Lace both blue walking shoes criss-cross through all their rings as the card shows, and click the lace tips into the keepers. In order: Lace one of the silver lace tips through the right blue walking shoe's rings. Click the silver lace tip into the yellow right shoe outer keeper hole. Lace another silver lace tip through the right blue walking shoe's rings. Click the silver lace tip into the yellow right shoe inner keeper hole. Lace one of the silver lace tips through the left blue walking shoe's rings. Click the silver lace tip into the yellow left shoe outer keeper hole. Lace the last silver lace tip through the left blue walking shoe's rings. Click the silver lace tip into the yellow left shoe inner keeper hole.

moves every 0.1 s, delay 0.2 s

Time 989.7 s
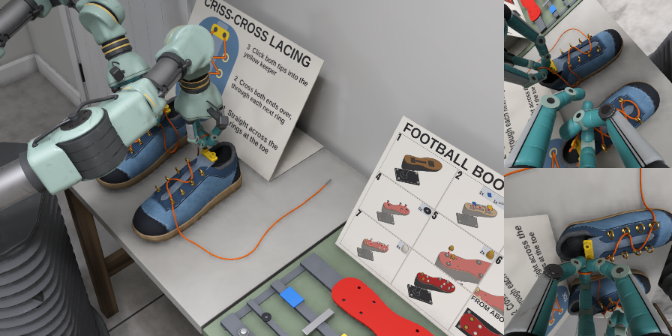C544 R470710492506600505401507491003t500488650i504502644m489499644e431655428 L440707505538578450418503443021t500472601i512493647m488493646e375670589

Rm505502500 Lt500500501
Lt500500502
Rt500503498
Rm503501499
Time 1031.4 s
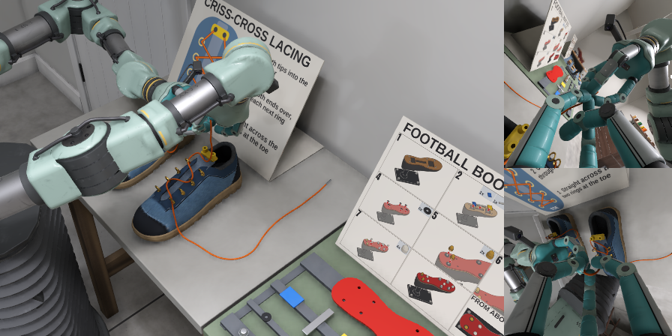C544 R476688479472585544491543410012t500486646i512507647m489510647e433654419 L473691483568492427493400505009t500472600i506500644m496499644e390684581

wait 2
R496499499500500498500
R496499499499499496500
R495498499498499493500
R494497499497498490500
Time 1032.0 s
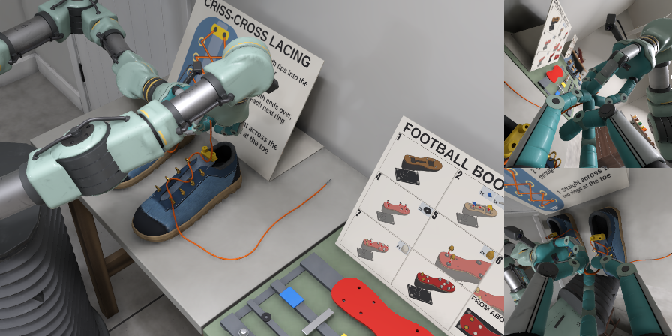C544 R476688479472585544491543410012t500487646i512507647m488509647e433654419 L473691483568492427493400505010t500472600i506500644m496499644e390684581

R493497499497498489500
R493497499497497489500
R494497499497498492500
R496498499498499494500
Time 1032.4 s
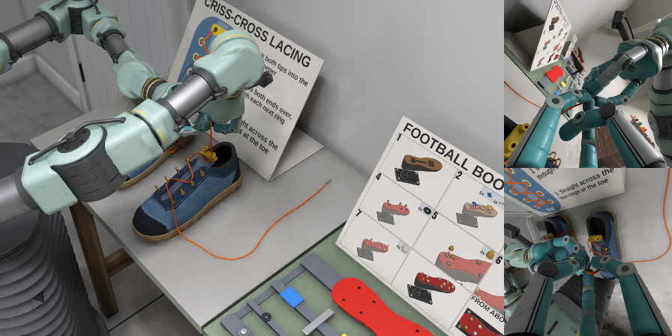C544 R475687479479589540497541409012t500487646i512507647m488508647e433651413 L473691483568492427493400505009t500472600i506500644m496499644e390684581

hold
hold
hold
hold
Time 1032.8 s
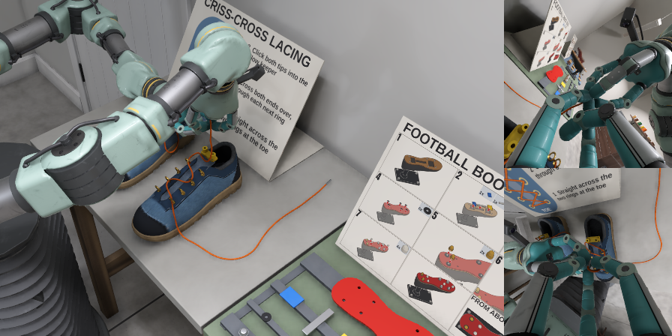C544 R474687480486592538502538408012t500487646i512507647m488507647e433649410 L473691483568492427493400505010t500472600i506501644m496499644e391684581

hold
R498498498
hold
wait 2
Rt500505500i492495497m508495497
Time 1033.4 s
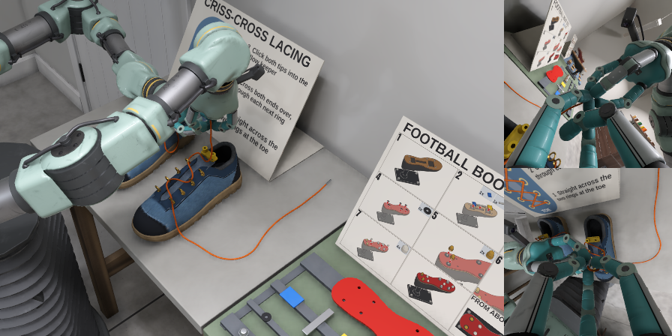C544 R475687479486592538502538408012t500487647i512507647m488507647e433649410 L473691483568492427493400505009t500472600i506501644m496499644e391684581

hold
hold
Ri492495497
Ri489493495m505497498
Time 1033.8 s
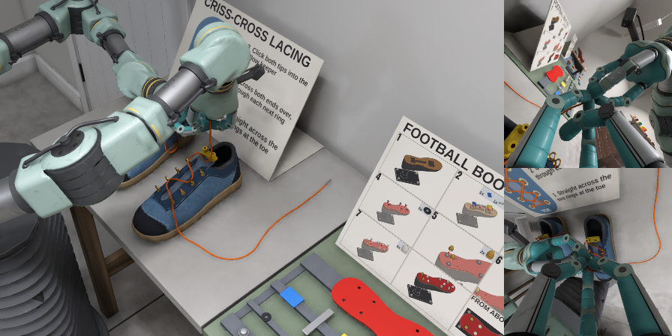C544 R475687479486592538502538408002t500489647i508505646m494504645e433649410 L473691483568492427493400505010t500472600i506501644m496499644e391684581

Ri488492493m507496497
Rt500503499i486492491m510495496
Rt500506497i485492489m512495494
Rt500510496m513496493
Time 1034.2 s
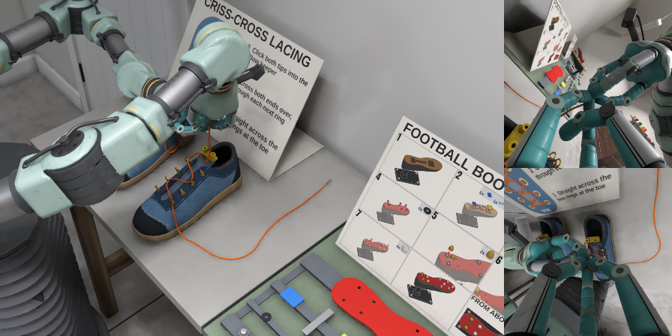C544 R475687479486592538502538408000t500489648i506503646m494502645e433649409 L473691483568492427493400505009t500472600i506501643m496500644e390684581

Rt500513494i485493489m514496491
hold
hold
Rt500504498i498497498m501499498 Li511494503m489494503
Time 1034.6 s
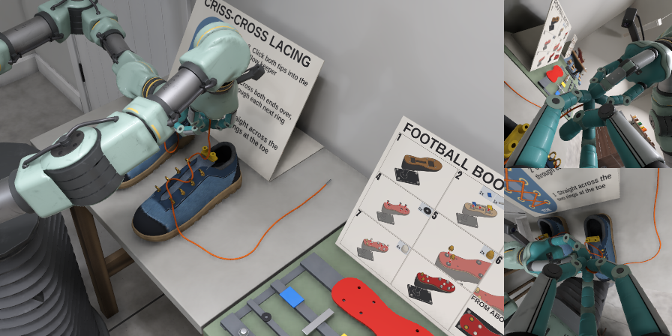C544 R475687479486592538502538408000t500490648i505504645m495503645e433649409 L473691483568492427493400505009t500472600i506501643m496500644e390684581

Rt500505497i496496497m502498497
Rt500507496i495494495m503496496 Li511494503m489494503
Rt500509495i493492494m505495495 Lt500500501i506496502m492496503
Rt500510495i492491493m507494495 Lt500500502i499498501m499498501
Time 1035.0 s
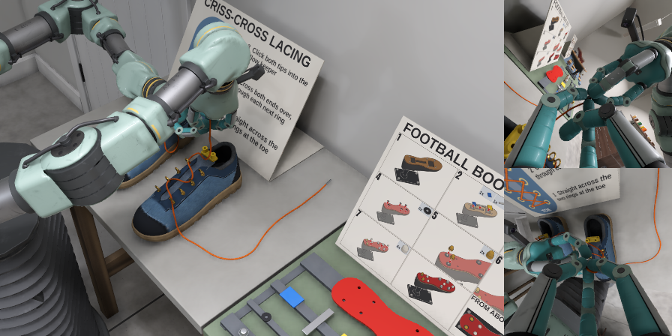C544 R475687479486592538502538408000t500490647i506504645m494504645e433649410 L473691483568492427493400505020t500472600i514496646m489495645e390684581

Rt500512494i490489492m509493495 Li496499500m502500500
Lm503500500
Lt500500501i497500500
Rt500502500i498499500m502499500
